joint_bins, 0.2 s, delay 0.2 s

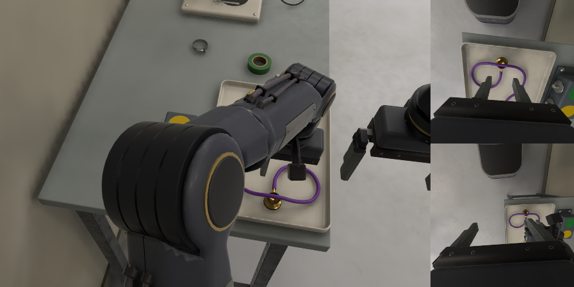R joints -38 30 -5 78 -14 84 36, 446 -21 1064, 0 0 -100, 0 100 0, 110. L joints -11 44 6 81 -26 63 28, 535 110 893, 0 0 -100, 3 100 0, 46. Torso joints 461. Camera 147 204 1533, 56 4 -83, 12 -99 3

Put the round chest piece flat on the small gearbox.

128 128 128 128 128 128 128 255 128 128 128 128 128 128 128 106 128
